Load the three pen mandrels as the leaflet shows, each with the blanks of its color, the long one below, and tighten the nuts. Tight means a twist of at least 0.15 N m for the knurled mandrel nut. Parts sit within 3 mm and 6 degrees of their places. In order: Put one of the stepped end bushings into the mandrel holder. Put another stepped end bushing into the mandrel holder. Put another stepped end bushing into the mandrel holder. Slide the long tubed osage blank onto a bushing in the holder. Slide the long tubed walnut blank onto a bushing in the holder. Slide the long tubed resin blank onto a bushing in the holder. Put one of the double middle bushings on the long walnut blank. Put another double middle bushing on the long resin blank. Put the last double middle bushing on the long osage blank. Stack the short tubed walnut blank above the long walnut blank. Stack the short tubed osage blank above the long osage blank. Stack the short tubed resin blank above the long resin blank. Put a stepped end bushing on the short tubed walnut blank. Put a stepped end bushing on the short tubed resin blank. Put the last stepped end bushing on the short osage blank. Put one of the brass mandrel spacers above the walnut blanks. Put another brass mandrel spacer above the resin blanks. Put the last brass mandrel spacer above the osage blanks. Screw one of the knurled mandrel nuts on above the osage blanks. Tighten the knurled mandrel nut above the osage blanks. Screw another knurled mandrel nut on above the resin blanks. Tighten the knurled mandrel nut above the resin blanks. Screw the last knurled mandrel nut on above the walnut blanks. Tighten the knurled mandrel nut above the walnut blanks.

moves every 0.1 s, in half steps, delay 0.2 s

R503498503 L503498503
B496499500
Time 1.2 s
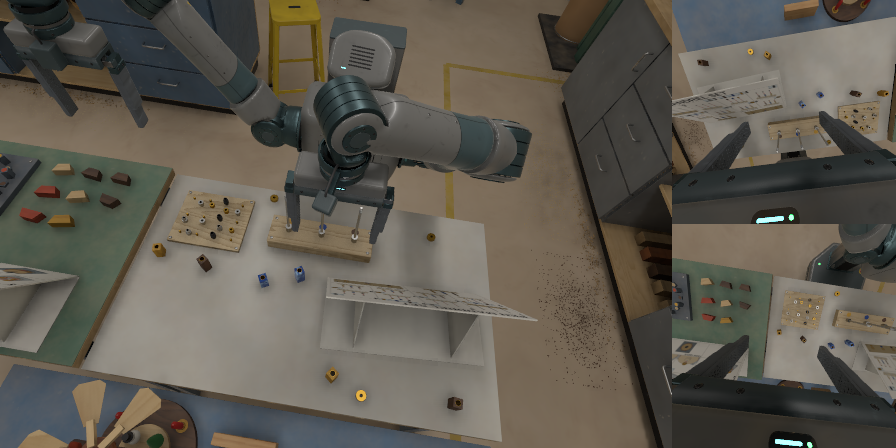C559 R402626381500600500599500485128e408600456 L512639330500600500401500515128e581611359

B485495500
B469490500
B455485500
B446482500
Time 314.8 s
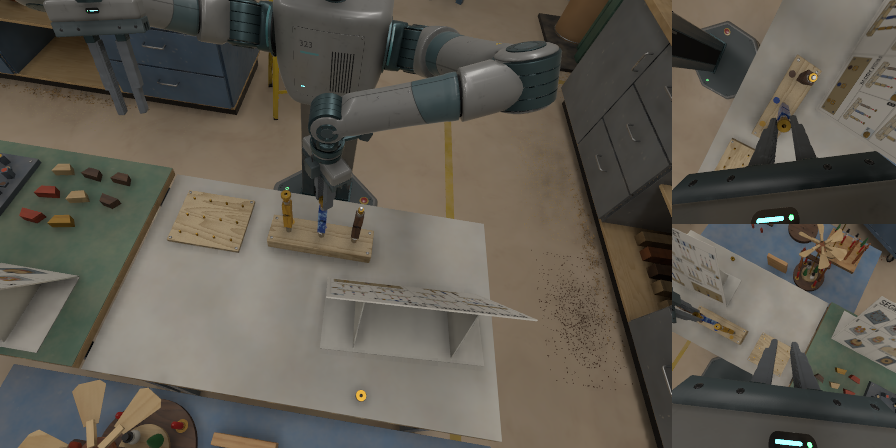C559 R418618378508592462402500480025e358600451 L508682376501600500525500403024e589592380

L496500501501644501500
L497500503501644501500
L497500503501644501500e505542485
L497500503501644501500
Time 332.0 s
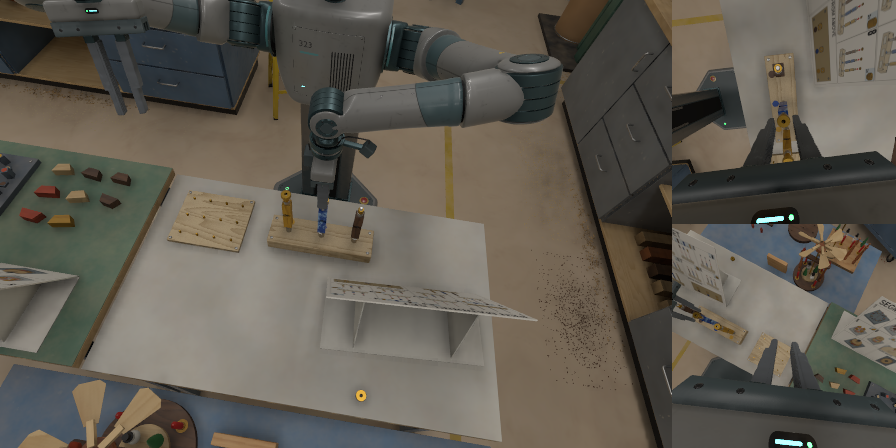C559 R418619378508592462402500480025e358600451 L507678376500600500509500400033e590592380

L503498500500358500500e485454522
L504498502499358501500
L504498502499358501500
L503498503500358500500
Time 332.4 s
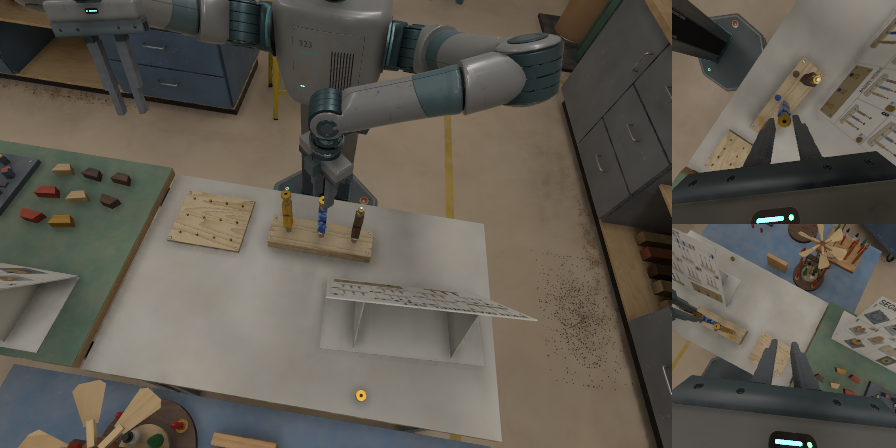C559 R418619378508592462402500480025e358600451 L507678376500600500582500443033e588584383

L501498501500358500500e473450530
L501498501500366500500
L501498501499402499500
L503498503500444500500
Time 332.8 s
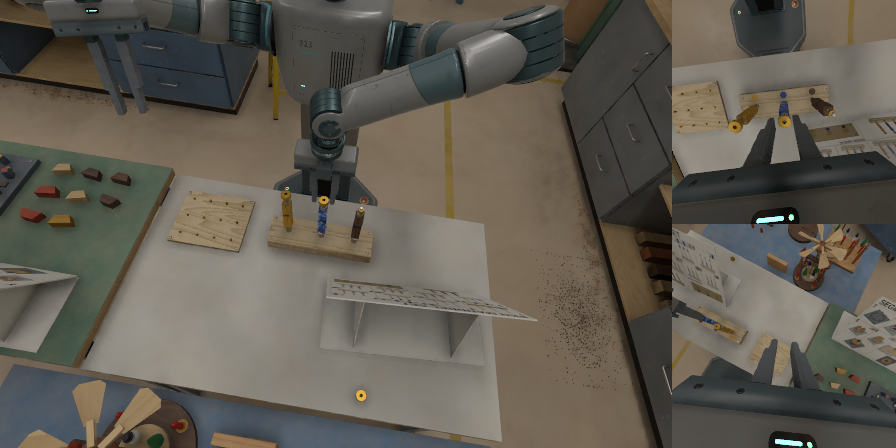C559 R418619378508592462402500480025e358600451 L507679376500600500600500507033e584576388

L503498503500478500500
hold
hold
hold
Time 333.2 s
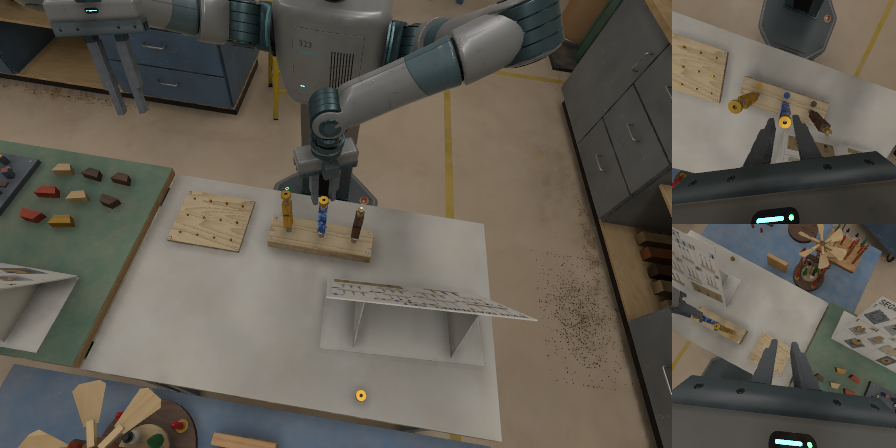C559 R418619378508592462402500480025e358600451 L507678376500600500595500531033e583574390

L501498501500500500481
hold
hold
hold
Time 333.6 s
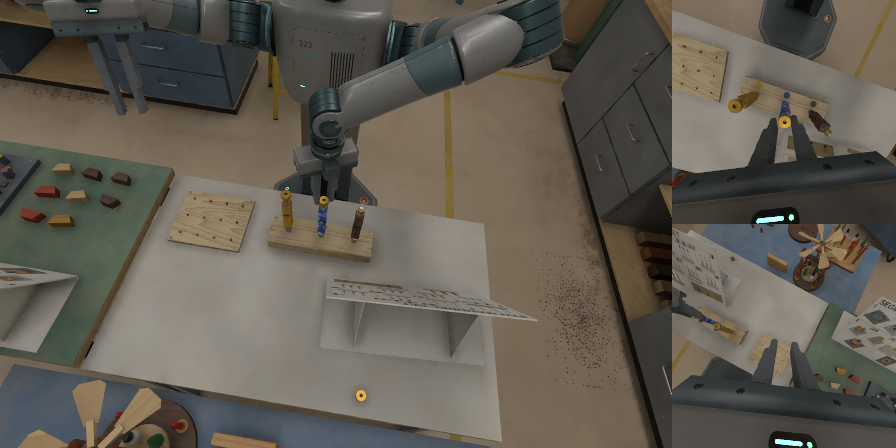C559 R418619378508592462402500480025e358600451 L507678376500600500595500531014e583574390

L504500502
L504502502
L503506503
L501512501
L501516501500524500500
L501522501500568500500
